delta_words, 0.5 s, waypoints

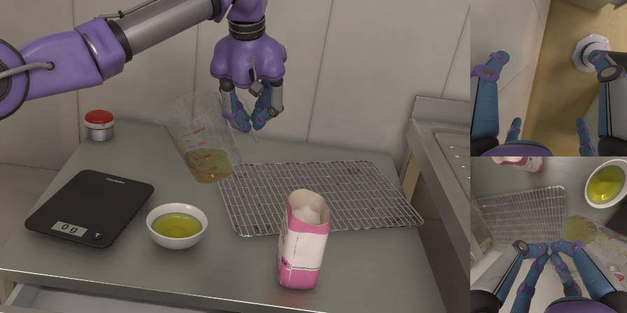R 71 413 884, 15 96 22, -77 -2 63, 9, tips 0 -13 178, 16 1 179, 1 16 178, -12 0 178. L -911 350 1186, 0 100 0, 82 0 -57, 195, tips 0 110 179, 110 0 179, 0 -110 179, -110 0 179. Camera 616, 5 49 87, 100 -10 0

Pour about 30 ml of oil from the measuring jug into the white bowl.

R left 82 down 37 away 87 tipaway 1 cw 11 tipleft 15 close 9t499520487i462492471m495465474r528512481 L right 0 tipaway 0
